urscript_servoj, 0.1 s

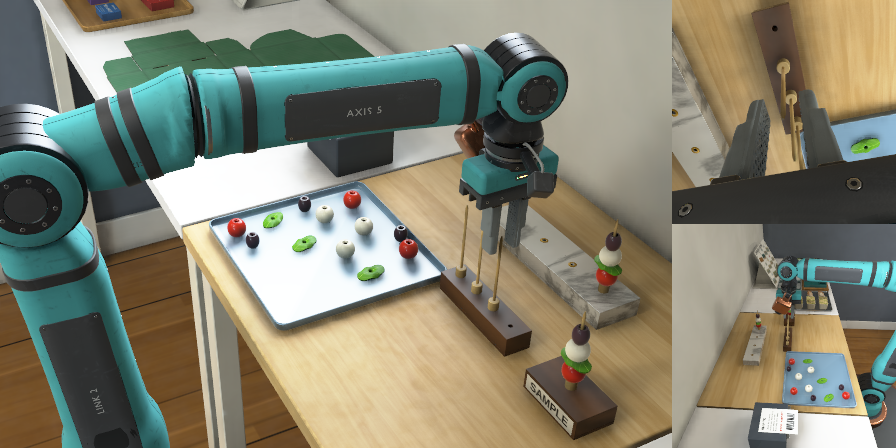R joints 11 -12 103 0 89 -101, 523 -88 143, 0 0 -100, -100 0 0, 24. Camera -93 -864 834, 37 74 -57, 90 -44 0
servoj([0.1888, -0.2095, 1.7944, -0.0001, 1.5566, -1.7611])
rq_move(199)

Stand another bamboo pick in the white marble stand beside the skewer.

servoj([0.1882, -0.2121, 1.8522, 0.0001, 1.5004, -1.7606])
